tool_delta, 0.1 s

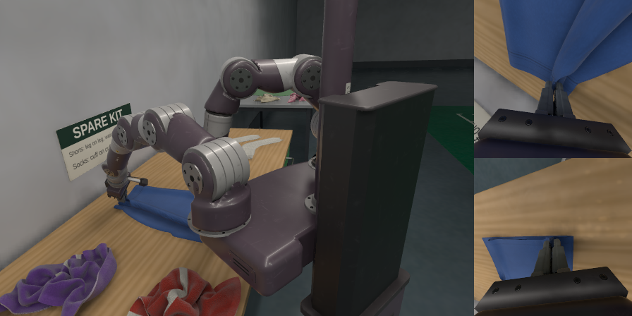R -76 563 787, 7 95 29, -23 30 -92, 7. L -469 560 1017, -23 83 51, -21 47 -86, 8. Base. Camera 1401, -2 38 93, 100 5 0

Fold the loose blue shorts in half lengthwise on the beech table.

R500503504501500500501 L501501502501500500496 B500500500
